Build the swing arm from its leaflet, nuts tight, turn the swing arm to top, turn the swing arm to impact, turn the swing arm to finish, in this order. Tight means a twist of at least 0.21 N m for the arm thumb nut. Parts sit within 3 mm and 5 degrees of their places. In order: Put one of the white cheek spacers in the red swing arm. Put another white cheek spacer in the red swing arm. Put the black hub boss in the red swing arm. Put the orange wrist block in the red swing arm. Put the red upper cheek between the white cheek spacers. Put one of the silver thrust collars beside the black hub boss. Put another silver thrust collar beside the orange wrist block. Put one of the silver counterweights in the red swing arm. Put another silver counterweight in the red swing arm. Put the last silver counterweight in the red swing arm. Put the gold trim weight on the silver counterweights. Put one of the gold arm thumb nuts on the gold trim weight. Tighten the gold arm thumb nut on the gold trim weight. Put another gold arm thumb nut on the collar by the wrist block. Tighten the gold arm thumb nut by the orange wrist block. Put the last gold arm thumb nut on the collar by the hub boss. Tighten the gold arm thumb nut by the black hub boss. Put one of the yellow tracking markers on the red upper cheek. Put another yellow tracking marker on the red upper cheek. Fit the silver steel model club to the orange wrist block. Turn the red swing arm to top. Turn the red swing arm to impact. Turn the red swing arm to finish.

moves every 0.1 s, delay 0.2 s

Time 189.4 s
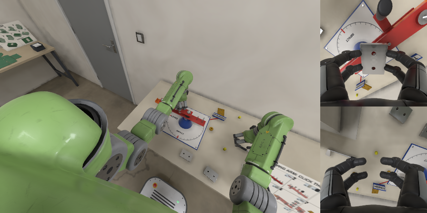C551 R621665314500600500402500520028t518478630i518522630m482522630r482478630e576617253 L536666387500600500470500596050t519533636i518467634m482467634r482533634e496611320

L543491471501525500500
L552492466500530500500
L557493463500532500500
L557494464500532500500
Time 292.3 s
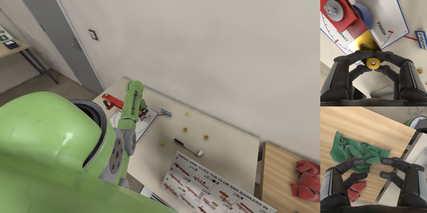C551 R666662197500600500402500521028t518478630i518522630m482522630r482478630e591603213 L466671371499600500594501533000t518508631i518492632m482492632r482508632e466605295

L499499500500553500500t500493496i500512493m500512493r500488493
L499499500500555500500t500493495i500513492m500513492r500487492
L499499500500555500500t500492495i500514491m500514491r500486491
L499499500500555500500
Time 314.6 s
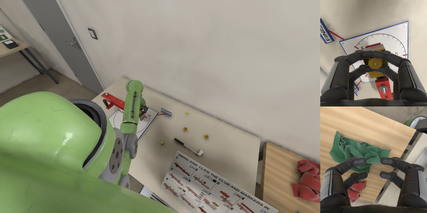C551 R666660196500600500402500521028t518478630i518522630m482522630r482478630e591602213 L467670371499600501425500434000t519503630i518493632m482497631r482507631e466615294

L498500500499507500500
Lt499498498i500508496m500504496r500492496
Lt499499498m500503497r500493496
hold
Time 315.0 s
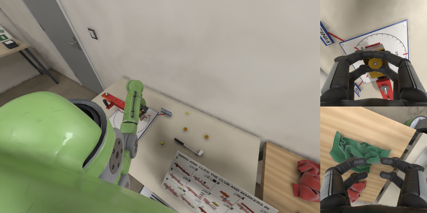C551 R666660197500600500402500521028t518478630i518522630m482522630r482478630e591602213 L467670371499600500422499437000t519503630i518493632m482498631r482507631e466615295

Lt499492494i500520488m500514490r500481489
hold
L497500500500504499500
L498500500500506499500
L498500500500505500500
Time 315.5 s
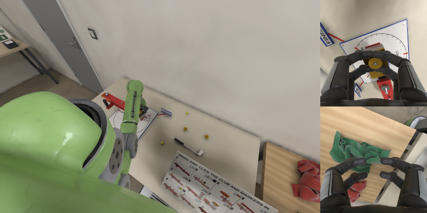C551 R666660197500600500402500521028t518478630i518522630m482522630r482478630e591602213 L467670371499600500421499438000t519503631i518493632m482497631r482506631e466615295

hold
hold
L498500500500503499500
L498500500500506499500
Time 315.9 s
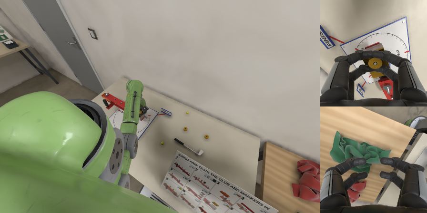C551 R666660197500600500402500521028t518478630i518522630m482522630r482478630e591602213 L467669371499600500418499443000t519503631i518493632m482497631r482506632e466616295

hold
L497500500500502500500
hold
hold
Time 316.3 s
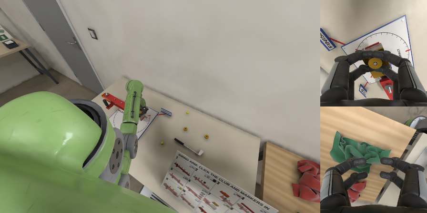C551 R666660197500600500402500521028t518478630i518522630m482522630r482478630e590602213 L467669371499600500415499447000t519503631i518493632m482497631r482506632e466616295

L498500500500504500500
L498500500500506500500
hold
L498500500499503499500
Lt499501500i500504498m500500499r500497499
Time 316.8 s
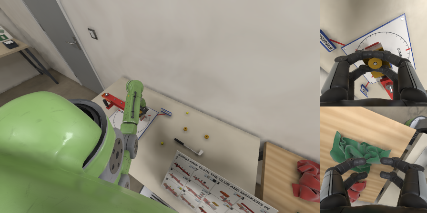C551 R666660197500600500402500521028t518478630i518522630m482522630r482478630e590602213 L467669371499600501414499450000t519503631i518493632m482497631r482506632e466616295

L498500500500501500500
hold
Lt499492493i500521487m500516489r500481488
hold
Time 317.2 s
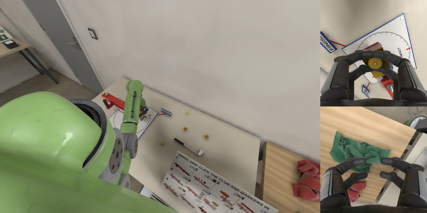C551 R666660197500600500402500521028t518478630i518522630m482522630r482478630e590602213 L467669371499600500413499451000t519503631i518492633m482496631r482507632e466616295

L497500500500505499500
L497500500500509499500
hold
L497500500499503500500t499500499i500506497m500501498r500495498
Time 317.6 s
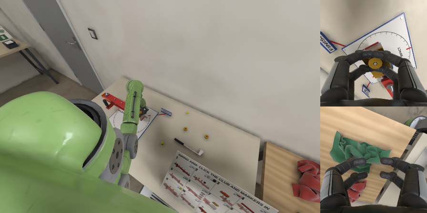C551 R666660197500600500402500521028t518478630i518522630m482522630r482478630e590602213 L467669371499600500411500455000t519503631i518493632m482497631r482506632e466616295

Li500505497m500500498r500496498
hold
Lt499498497i500510494m500505496r500491495
L497500501500504500500t499496497i500513493m500508495r500489494
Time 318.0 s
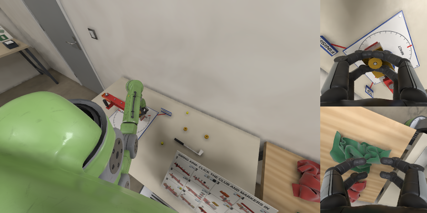C551 R666660197500600500402500521028t518478630i518522630m482522630r482478630e590602213 L466669371499600500409499458000t519503631i518492633m482496631r482507632e466616295

L497500501500506500500r500488493
L497500501500505499500
Lt499498497i500511494m500505496r500491495
Lt499499498i500510495m500504497r500492496
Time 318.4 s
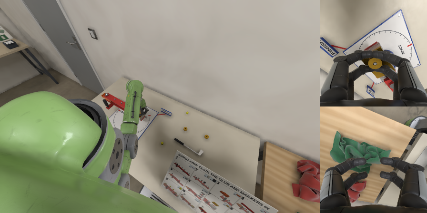C551 R666660197500600500402500521028t518478630i518522630m482522630r482478630e590602213 L466670371499600500407499462000t519502630i518491632m482497631r482507631e466616295

hold
L498500500500500500500t499498498i500511494m500506496r500490495
hold
hold
hold
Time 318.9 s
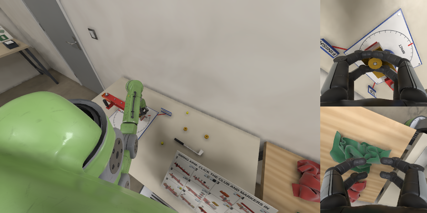C551 R666660197500600500402500521028t518478630i518522630m482522630r482478630e590602213 L467670371499600500407499462000t519502630i518491632m482497631r482507631e466617295

L499500500500500500500
hold
hold
hold
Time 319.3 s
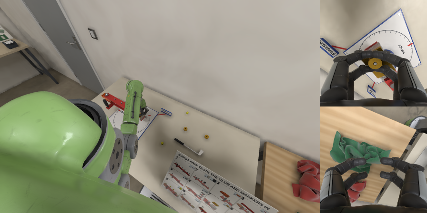C551 R666660197500600500402500521028t518478630i518522630m482522630r482478630e591602213 L467670371499600500408499462000t519502630i518491632m482497631r482507631e466616295

L499500500500500500500
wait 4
Li500510494m500504496r500491495
Lt499505499i500503496m500497498r500498497
Lt499512501i500494498m500489500r500507499
Lt499516503i500491499m500485501r500510500
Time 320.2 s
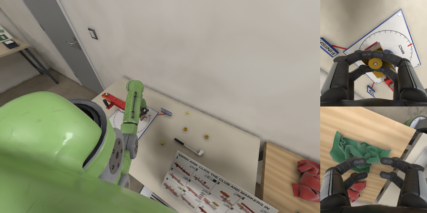C551 R666660197500600500402500521028t518478630i518522630m482522630r482478630e591602213 L467670371499600500408499461000t519502630i518491632m482497630r482508631e466616295

Lt500516503i500491500m500486501r500509500
Lt500516503m500493501r500507500
Lt500515502m500498500r500505499
Lt499512501
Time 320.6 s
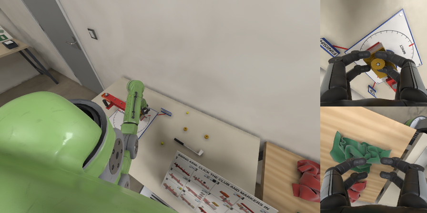C551 R666660196500600500402500521028t518478630i518522630m482522630r482478630e590602212 L468670371499600501408499461010t519510630i518484631m482484631r482516631e466616294

Lt500500499r500501500
Lt500495499r500498500
Lt500494500
Lt500496500
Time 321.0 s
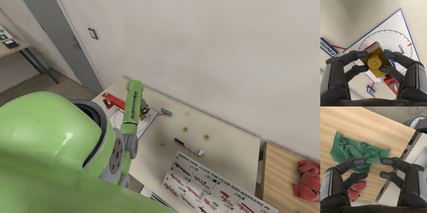C551 R666660196500600500402500521028t518478630i518522630m482522630r482478630e591602213 L467670371499600500408499462027t518525631i518482631m482482631r482521630e467616295

hold
hold
hold
hold
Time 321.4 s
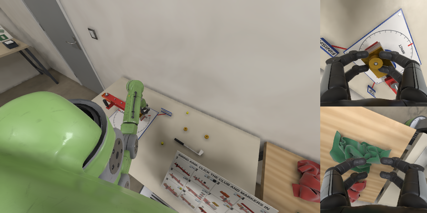C551 R666660197500600500402500521028t518478630i518522630m482522630r482478630e590602212 L467670371499600500408499462021t518518631i518482631m482482631r482518630e466616295

L496500499500501500500t500499500i500502500m500502500r500499501
L494500499500502499500t500496500i500505500m500505500r500496501
Lt500496500m500505500
L497499500t500496500i500505500m500505500r500495500
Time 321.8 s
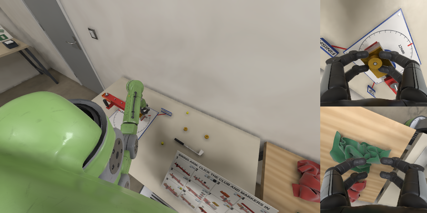C551 R666660197500600500402500521028t518478630i518522630m482522630r482478630e591602213 L466670371499600500407499463019t518518631i518483631m482483631r482518631e466617295

Lt500496500i500500499m500505500r500495500
Li500499500m500505500r500495500
Lt500496500m500505500r500495500
Lt500496500m500505500r500495500
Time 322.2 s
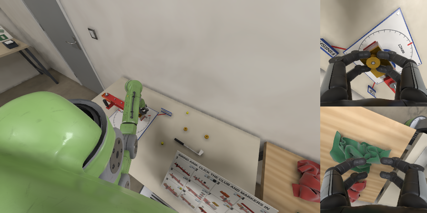C551 R666660197500600500402500521028t518478630i518522630m482522630r482478630e591602213 L466670371500600500407500463012t518513631i518485631m482488631r482513631e466617295

L499500500500501500500t500496500m500505500r500495500
L499500500500503500500t500495499r500495499
L499500500500505500500t500495499
L499500500500505500500t500499498i500502499m500503498r500498499
